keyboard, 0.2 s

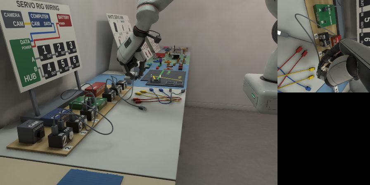R -2 223 1087, 30 78 55, -91 41 -8, 0, tips 27 56 175, 32 88 179, 8 53 98, -14 52 85, -30 52 79. Base. Camera 344, 0 28 96, 100 -1 0

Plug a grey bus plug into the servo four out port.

> a6 r6 w17 q6 j5
